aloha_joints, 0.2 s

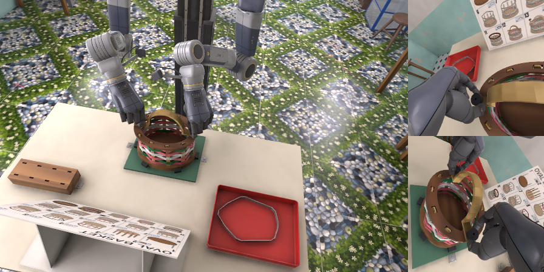R joints 45 10 -55 112 29 -85 -30, 416 -91 150, 0 0 -100, 67 74 0, 9, tips 15 30 124, 16 64 125, 7 43 71, -10 41 63, -21 40 57. L joints -8 9 -29 110 -29 -99 56, 420 92 149, 0 0 -100, -88 -47 0, 9, tips 16 -30 124, 16 -65 125, 7 -43 71, -10 -40 63, -21 -40 57. Torso joints 659. Base. Camera 977 170 813, -63 -5 -77, -16 98 7
[-0.134, 0.152, -0.508, 1.922, -0.508, -1.727, 0.973, 0.09, 0.016, -0.030, 0.124, 0.016, -0.065, 0.125, 0.007, -0.043, 0.071, -0.010, -0.040, 0.063, -0.021, -0.040, 0.057, 0.780, 0.177, -0.961, 1.954, 0.502, -1.490, -0.521, 0.09, 0.015, 0.030, 0.124, 0.016, 0.064, 0.125, 0.007, 0.043, 0.071, -0.010, 0.041, 0.063, -0.021, 0.040, 0.057, 0.659, 0.000, 0.000, 0.000]

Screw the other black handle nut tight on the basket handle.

[-0.020, 0.046, -0.454, 2.018, -0.306, -1.498, 0.501, 0.00, 0.017, -0.043, 0.120, 0.017, -0.052, 0.121, 0.007, -0.043, 0.068, -0.010, -0.041, 0.060, -0.020, -0.041, 0.055, 0.713, 0.041, -0.983, 2.037, 0.121, -1.416, -0.128, 0.00, 0.016, 0.041, 0.120, 0.017, 0.053, 0.121, 0.007, 0.043, 0.068, -0.010, 0.041, 0.060, -0.020, 0.041, 0.055, 0.659, 0.000, 0.000, 0.000]
